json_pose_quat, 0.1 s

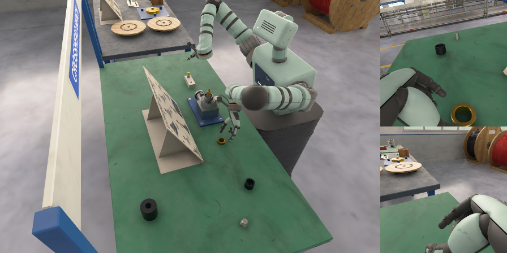R 404 -379 139, 50 -50 -71, -71 -70 0, 16, tips 12 19 104, 13 60 106, 5 36 62. L 407 180 41, 55 15 -82, 25 -97 -1, 33, tips 13 -8 105, 13 -70 106, 5 -37 62. Base. Camera 799 834 849, -22 -67 -71, -95 30 1
{"right": {"position": [0.404, -0.379, 0.139], "rotation": [0.145, 0.853, -0.357, 0.352], "gripper": 0.016, "thumb": [0.012, 0.019, 0.104], "index": [0.013, 0.060, 0.106], "middle": [0.005, 0.036, 0.062]}, "left": {"position": [0.407, 0.180, 0.041], "rotation": [0.040, -0.947, -0.119, -0.295], "gripper": 0.033, "thumb": [0.013, -0.008, 0.105], "index": [0.013, -0.070, 0.106], "middle": [0.005, -0.037, 0.062]}, "base": [0.000, 0.000, 0.000]}

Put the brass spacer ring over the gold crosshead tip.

{"right": {"position": [0.405, -0.378, 0.139], "index": [0.013, 0.059, 0.106]}, "left": {"position": [0.418, 0.182, 0.026], "rotation": [0.040, -0.947, -0.119, -0.296], "gripper": 0.027, "thumb": [0.013, -0.013, 0.105], "index": [0.013, -0.067, 0.106]}}
